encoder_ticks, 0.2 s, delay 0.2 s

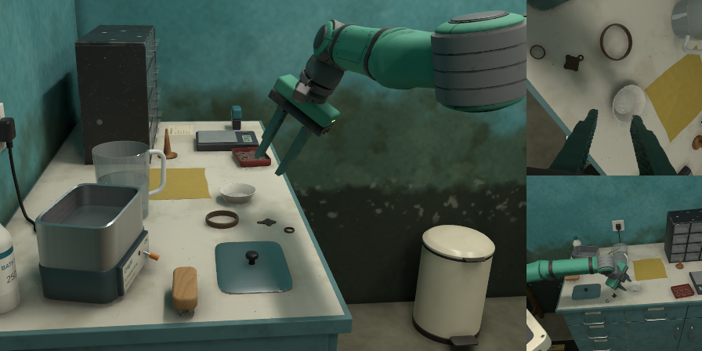R joints -79 82 98 118 -57 -68 39, 623 207 105, 47 6 -88, 87 9 48, 45. Camera -44 1097 474, 57 -74 -34, -79 -62 2
1145,2977,3169,3396,1402,1276,2488,45

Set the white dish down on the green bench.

done
